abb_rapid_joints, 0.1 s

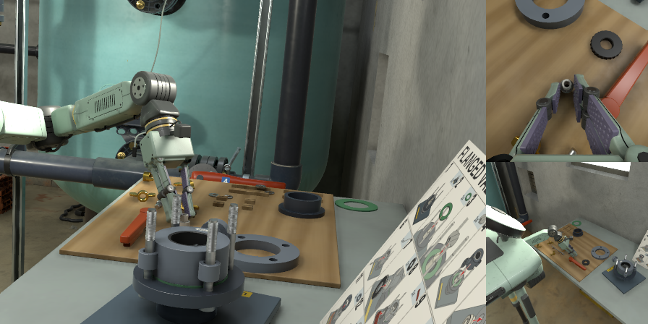R joints -93 77 74 132 81 77 12, 620 71 37, 37 -44 -82, -77 -64 0, 20. Torso joints 583. Base. Camera 836 -1078 376, -9 97 -20, 99 11 8
MoveAbsJ [-93.2,76.7,73.5,132.0,81.4,76.8,12.5], vmax, fine, tool0;
g_MoveTo 20.1;
Set_torso [583.1];
Set_base [0.0,0.0,0.0];

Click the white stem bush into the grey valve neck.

MoveAbsJ [-93.1,76.7,73.5,131.9,81.4,76.8,12.5], vmax, fine, tool0;
g_MoveTo 0.1;
